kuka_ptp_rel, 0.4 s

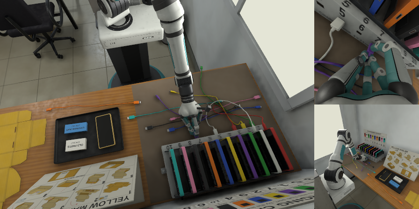R joints -32 44 114 -140 37 -87, 658 259 841, 82 6 -57, -13 -95 -28, 0, tips 0 -6 150, 28 -9 146, 6 2 150, -2 10 151, -8 1 151. Torso joints 654. Base. Camera 803 66 1599, -38 6 -92, 20 98 -2

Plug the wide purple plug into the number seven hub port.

PTP_REL {A1 0.13, A2 0.22, A3 -0.40, A4 0.17, A5 -0.10, A6 -0.31}
